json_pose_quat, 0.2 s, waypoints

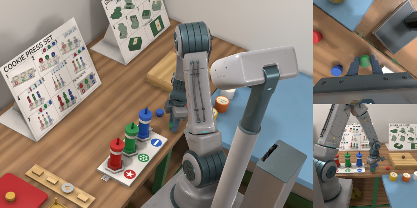R 339 -267 27, 0 0 -100, -77 64 0, 30. Base. Camera -344 1019 1367, 39 -65 -65, -78 -61 13
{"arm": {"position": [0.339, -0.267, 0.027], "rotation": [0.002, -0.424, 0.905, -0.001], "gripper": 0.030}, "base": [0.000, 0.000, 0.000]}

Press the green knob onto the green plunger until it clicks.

{"arm": {"position": [0.332, -0.216, 0.109], "rotation": [0.003, -0.491, 0.871, -0.002], "gripper": 0.017}}
